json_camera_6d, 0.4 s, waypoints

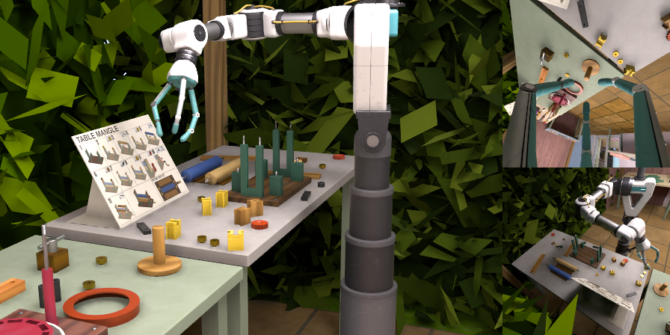R -208 -91 1841, -14 95 -29, 96 5 -28, 56, tips 0 -34 200, 30 17 200, -29 17 200. Base. Camera 634, -1 -97 -24
{"arm": {"position": [-0.208, -0.091, 1.841], "rotation": [0.252, 0.312, 0.916, 0.958, 0.053, -0.281], "gripper": 0.056, "thumb": [0.000, -0.034, 0.200], "index": [0.030, 0.017, 0.200], "middle": [-0.029, 0.017, 0.200]}, "base": [0.000, 0.000, 0.000]}

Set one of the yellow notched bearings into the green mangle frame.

{"arm": {"position": [-0.207, 0.063, 1.879], "rotation": [0.252, 0.312, 0.916, 0.958, 0.053, -0.281], "gripper": 0.056, "thumb": [0.000, -0.035, 0.200], "index": [0.030, 0.017, 0.200], "middle": [-0.029, 0.017, 0.200]}, "base": [0.000, 0.000, 0.000]}
